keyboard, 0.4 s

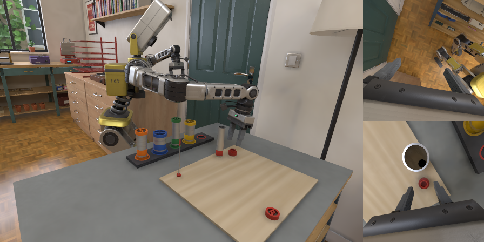R 236 349 794, -16 98 -6, -35 0 94, 52. L -19 200 1507, 13 98 -12, -65 0 -76, 110. Base. Camera 427, 1 32 95, 100 -4 0

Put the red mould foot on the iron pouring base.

R> d1 f14
